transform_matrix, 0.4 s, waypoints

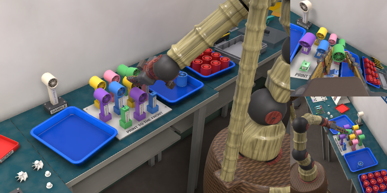R 404 304 1002, 84 -5 -54, 32 -76 56, 47. Base. Camera -565 781 1660, 72 -38 -58, -47 -88 -1
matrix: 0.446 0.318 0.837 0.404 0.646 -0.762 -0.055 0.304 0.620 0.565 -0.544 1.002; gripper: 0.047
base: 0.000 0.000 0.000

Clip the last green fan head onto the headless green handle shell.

matrix: 0.297 0.216 0.930 0.349 0.171 -0.970 0.171 0.370 0.939 0.109 -0.325 0.963; gripper: 0.037
